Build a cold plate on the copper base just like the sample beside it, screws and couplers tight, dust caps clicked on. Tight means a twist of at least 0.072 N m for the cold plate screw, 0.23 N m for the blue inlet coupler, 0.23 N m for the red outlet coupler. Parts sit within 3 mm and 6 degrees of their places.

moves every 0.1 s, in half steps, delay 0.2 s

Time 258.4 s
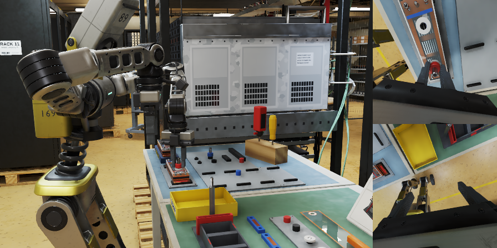C510 R478551488500600500503500400110e431506434 L493595571501600500595499470024e489514639

L500500500500550500500e500496496
L500500500500594500490
L500500500502612499500
L500500500502616499500
L500500500500616500500e500500500
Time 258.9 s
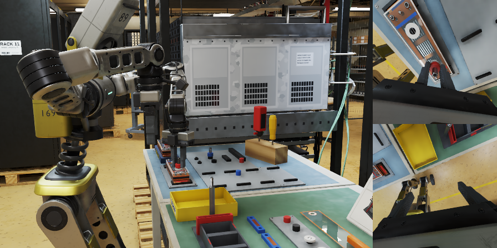C510 R478551488500600500503500400110e431506434 L493595571500600500578499437024e489514639

L500500500500616500500
L500500500502616499500
L501500502502616499500
L501500502502616499500
L501500502502616499500e500496496
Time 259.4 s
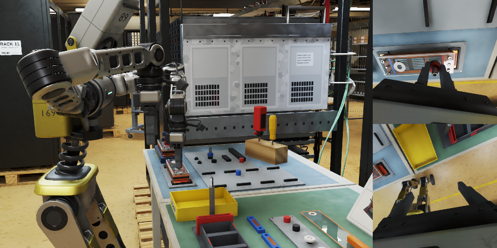C510 R478551488500600500503500400110e431506434 L493595571500600500479500402024e489515639

L501500502502616499500
L501500502502616499500
L501500502501616497500
L501500502501616497500
L501500502501616497500e499494498
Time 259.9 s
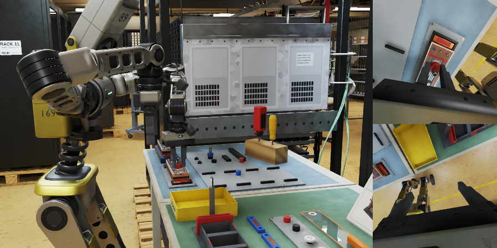C510 R478551488500600500503500400110e431506434 L493596571500600500403500475024e489516639

L502500504501616497500
L502500504501618497500
L501500502502618499500
L503500501502616499500
L503500501499616498500e499498503
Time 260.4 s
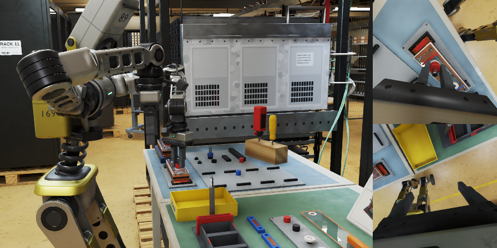C510 R478551488500600500503500400110e431506434 L492596571500600500434500575024e489516639

L503500501499616498500
L503500501501616497500
L503500501501616497500
L503500501500616500500e500496496
L503500501502616499500
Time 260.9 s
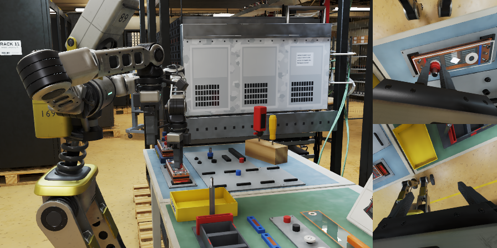C510 R478551488500600500503500400110e431506434 L492596571500600500538500593024e489517639

L503500501501608497500
L502500499500566500500
L502500499500524500500
hold
hold
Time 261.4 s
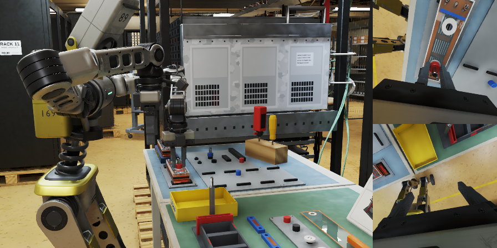C510 R478551488500600500503500400110e431506434 L492596571500600500597500524024e489517639

L502500499499498498515
L502500499499498498510
L502500499502500499500
hold
L498500501500492500500
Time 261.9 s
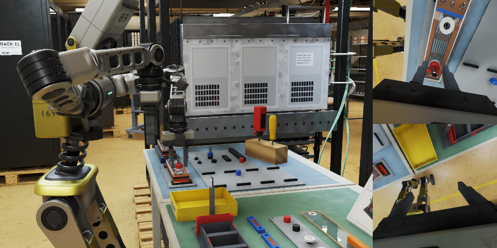C510 R478551488500600500503500400110e431506434 L493596571501600499598500522039e489517640

L498500501498450501500
L500500500498406501500
L500500500500388500500e500494496
L500500500500384500500
L500500500500384500500
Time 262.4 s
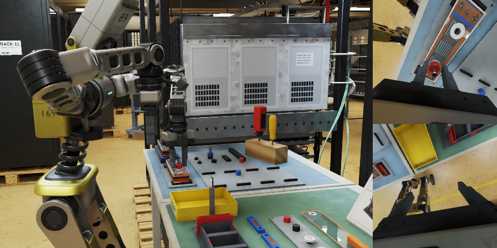C510 R478551488500600500503500400110e431506434 L493596571500600500583500555034e489517640

L500500500500384500500
L500500500500384500500e500496500
L500500500498384501500
L500500500498384501500
L500500500500384500500
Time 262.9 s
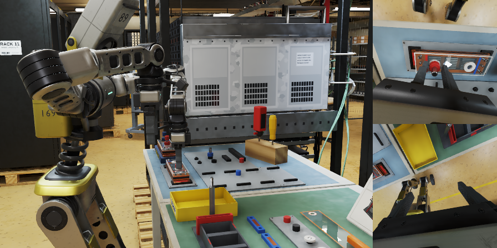C510 R478551488500600500503500400110e431506434 L493596571500600500488500599034e489516639

L500500500500384500500e500494496
L499500498500384500500
L500500500500384500500
L500500500500384500500
L500500500500384500500e500498500
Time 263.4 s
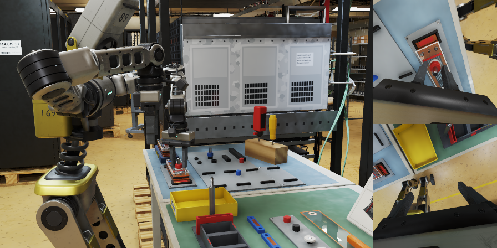C510 R478551488500600500503500400110e431506434 L493596571500600500406500534034e489516639

L500500500499384498500
L500500500499384498500
L500500500498384501500e499496498
L500500500498384501500
L500500500500384500500
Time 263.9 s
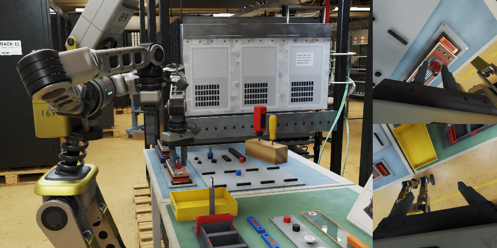C510 R478551488500600500503500400110e431506434 L493596571501600500436500423034e489515639

L500500500500384500500
L500500500500384500500e500494496
L500500500500384500500
L500500500500384500500
L500500500498384501500
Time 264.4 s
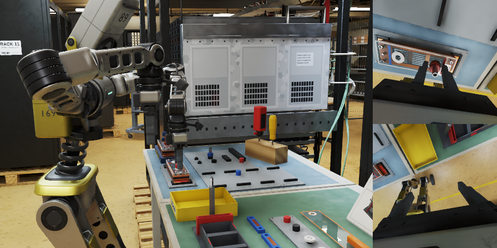C510 R478551488500600500503500400110e431506434 L493596571501600500530500404034e489515639

L500500500498392501500e499494498
L500500500500434500500
L500500500500476500483
hold
hold
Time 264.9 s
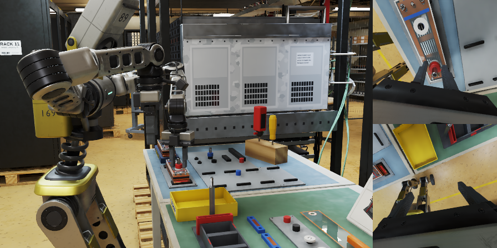C510 R478551488500600500503500400110e431506434 L493596571501600500595499468034e489514638

hold
L500500500500510500500
L500500500500548500500
L500500500500588500490
L500500500502606499500
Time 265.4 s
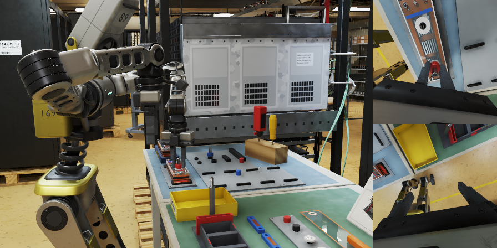C510 R478551488500600500503500400110e431506434 L493596571501600500593499463024e489514638

L500500500502608499500
L500500500502608499500
L500500500502610499500e500494500
L501500502502610499500
L501500502502610499500
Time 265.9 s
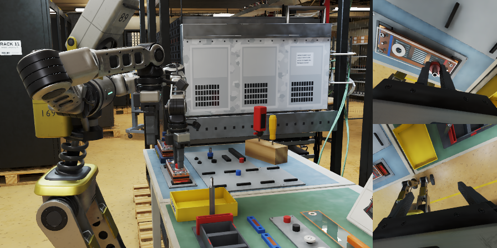C510 R478551488500600500503500400110e431506434 L493596571500600500529500404024e489515639

L501500502502610499500
L501500502502610499500
L501500502502610499500e500496500
L501500502502608499500
L501500502501608497500
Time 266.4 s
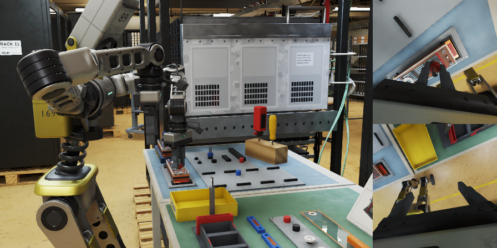C510 R478551488500600500503500400110e431506434 L493596571500600500432500427024e489516639

L501500502501610497500
L501500502501610497500e500496496
L501500502501610497500
L501500502501610497500
L501500502502610499500
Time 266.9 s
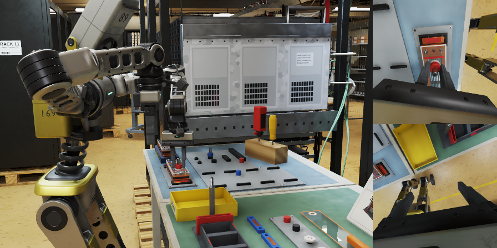C510 R478551488500600500503500400110e431506434 L492596571500600500402500522024e489516639

L501500502500610500500
L501500502500608500500e499498503
L503500501499600498500
L503500501499592498500
L503500501499582498500
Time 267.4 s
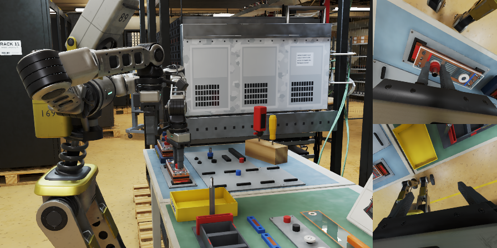C510 R478551488500600500503500400110e431506434 L492596571500600500470500595024e489516639

L503500501499572498500
L503500501499564498500e499492498
L503500501500556500500
L501500502502548499500
L499500503502542499500
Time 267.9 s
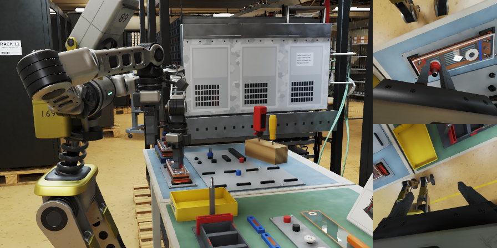C510 R478551488500600500503500400110e431506434 L492596571500600500542500591024e489516639

L501500502500536500500
L501500502500530500500
hold
hold
L501500502500504500500
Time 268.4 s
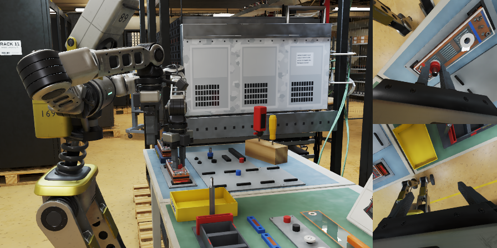C510 R478551488500600500503500400110e431506434 L493596571500600500572500570024e489516639

hold
hold
L501500502502512499500
L501500502502522499500
L501500502500528500500
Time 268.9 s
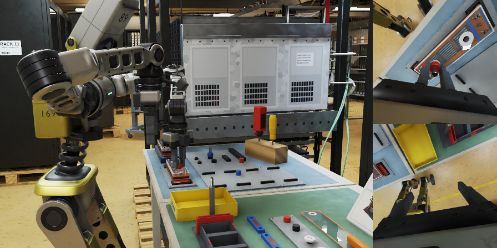C510 R478551488500600500503500400110e431506434 L493596571500600500573500568024e489516639

L501500502500528500500
L501500502502526499500
L503500501502522499500
hold
L503500501499504498500
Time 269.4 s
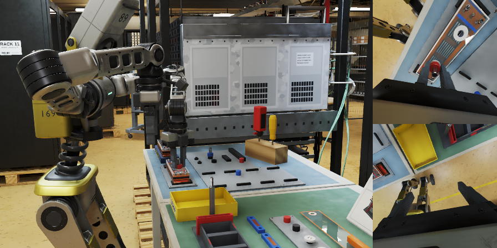C510 R478551488500600500503500400110e431506434 L492596571500600500586500551024e489517639

hold
hold
L500500500500500500500
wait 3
L500500500500500500514
L500500500500500500510
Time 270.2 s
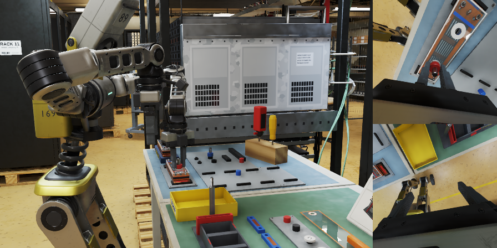C510 R478551488500600500503500400110e431506434 L492596571500600500588500547024e489517639

hold
L500500500
L500494500
L501480502
L502464504500496500500
L504454505500488500500
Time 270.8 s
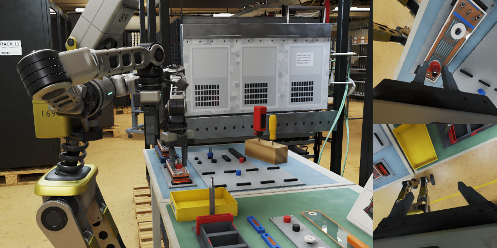C510 R478551488500600500503500400110e431506434 L493595571500600500588500547034e489516639

L507458510500478500500
L507474517500468500500
L509490520500456500506
L513498525500446500500
L515500530500436500500e488492523
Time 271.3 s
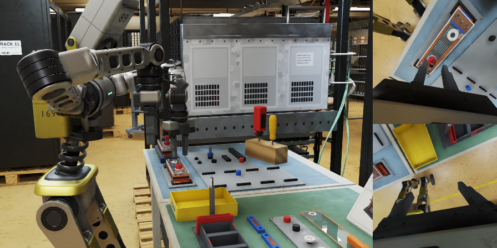C510 R478551488500600500503500400110e431506434 L494586574501600500580500560034e487511643

L520500535500424500500e486490523
L522500541500416500500e484494529
L523502544500406500500e482498534
L525500548498398501500e479496533
L526500550498396501500
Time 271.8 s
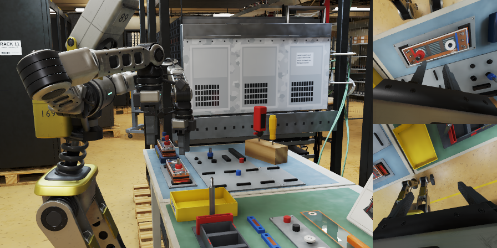C510 R478551488500600500503500400110e431506434 L499585584501600500517500598040e482510652

L526500550500394500500
L526500550500394500500
L524500551500394500500
L525500548500394500500e480494524
L525500548500394500500e482492519
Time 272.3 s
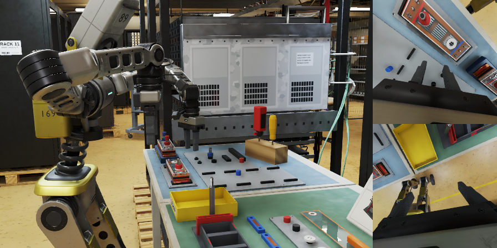C510 R478551488500600500503500400110e431506434 L506586596501600500433501574040e477510659

L526500550500396500500e481496521
L526500550500396500500e481498521
L525500548500394500500e484500518
L525500548500394500500e485500515
L526500550500394500500e486496513
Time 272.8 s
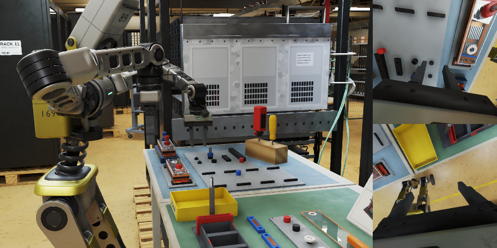C510 R478551488500600500503500400110e431506434 L513585610501600500401501483040e472509666

L526500550500396500500
L524500546500400500500
L523500544500406500500
L519500540500416500500
L517500534500426500500
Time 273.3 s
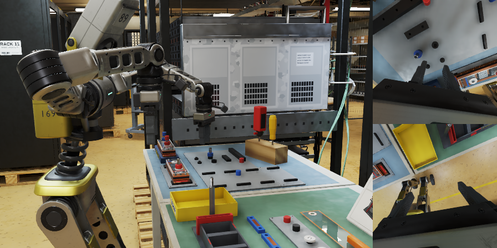C510 R478551488500600500503500400110e431506434 L520585623500600500461500408040e468509669

L515500529500438500500e496494502
L513504525500448500500e498498501
L511512519500458500500e500514504
L508522514500470500500e501524506
L504526509500480500500
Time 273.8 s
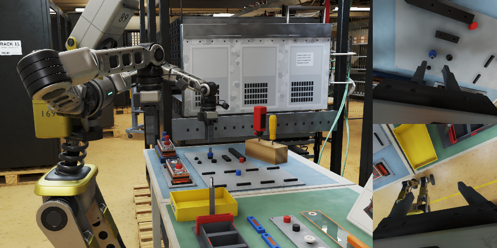C510 R478551488500600500503500400110e431506434 L524586632500600500527500404040e467509671

L502522506500488500500
L501512502
hold
hold
L500512500
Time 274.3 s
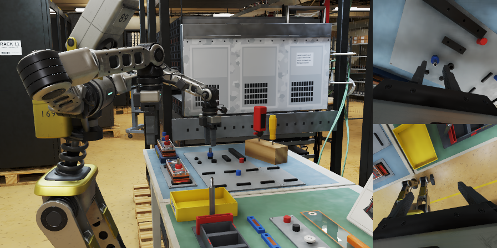C510 R478551488500600500503500400110e431506434 L525591635500600500544500410040e467513671

L502526499502502499500
L501536497
L499538498
L498532501
L500524500
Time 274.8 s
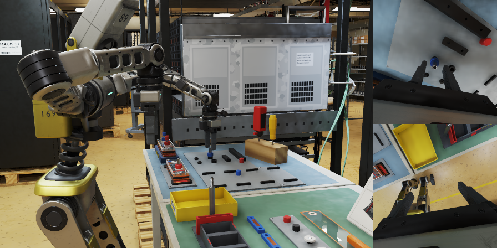C510 R478551488500600500503500400110e431506434 L526596634500600500543500410040e469515670

L500516500
L500510500500500500477
hold
hold
L500500500
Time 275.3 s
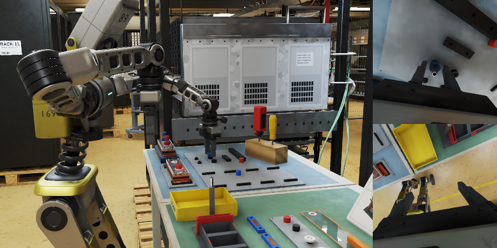C510 R478551488500600500503500400110e431506434 L525602634500600500543500410038e470518670

hold
L500500500500500500492
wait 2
L500482500
L500462500
L499448498
L495446493500496500500
L479462476500486500500
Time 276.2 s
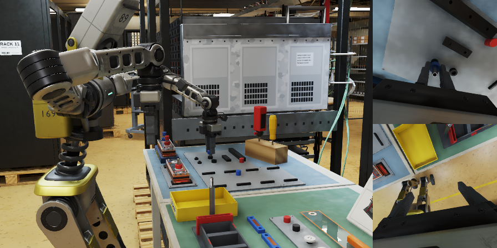C510 R478551488500600500503500400110e431506434 L525598634501600501543500410024e469516670

L459484455500476500500e496482500
L438496431500462500500e498480496
L420500410498452501500e509480485
L412502401498446501500
L410500402499444503500
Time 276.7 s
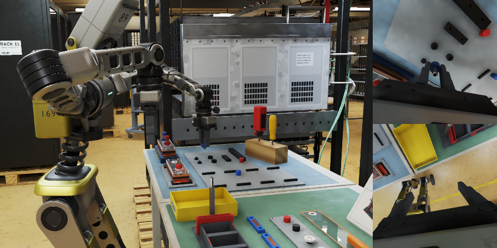C510 R478551488500600500503500400110e431506434 L517590625501600501559500419024e467511671

L413500405499446503500
L421500412498450501500
L441502434498464501500
L463502459498478501500
L482500479498488501500
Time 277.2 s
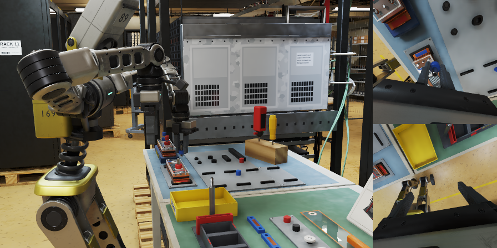C510 R478551488500600500503500400110e431506434 L493590599501600501590500457024e474506662

L495500493500496500500
hold
hold
hold
L503504501500486500500e501496497
